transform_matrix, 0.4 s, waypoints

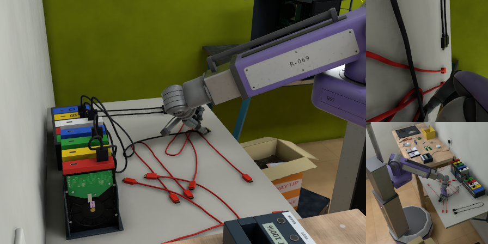R 237 -418 12, -67 19 -72, -24 -97 -3, 2, tips 15 34 121, 15 68 123, 6 33 80, -8 30 72, -16 31 63. Base. Camera 971 518 604, -52 -74 -43, -82 57 2
matrix: 0.704 -0.238 -0.669 0.237 -0.150 -0.971 0.188 -0.418 -0.694 -0.032 -0.719 0.012; gripper: 0.002; thumb: 0.015 0.034 0.121; index: 0.015 0.068 0.123; middle: 0.006 0.033 0.080; ring: -0.008 0.030 0.072; little: -0.016 0.031 0.063
base: 0.000 0.000 0.000

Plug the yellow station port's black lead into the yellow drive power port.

matrix: 0.707 -0.238 -0.666 0.238 -0.145 -0.970 0.193 -0.417 -0.692 -0.040 -0.721 0.028; gripper: 0.000; thumb: 0.016 0.040 0.119; index: 0.016 0.058 0.121; middle: 0.007 0.032 0.074; ring: -0.008 0.028 0.066; little: -0.016 0.030 0.058
